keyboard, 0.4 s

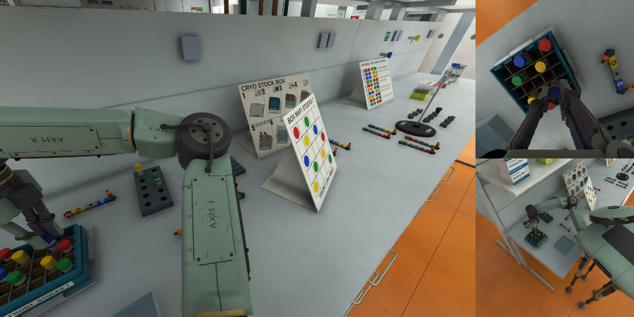R -413 364 232, 0 100 0, -11 0 99, 16. Base. Camera 453, 0 57 82, 100 0 0

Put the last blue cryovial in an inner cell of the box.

> f12 z15
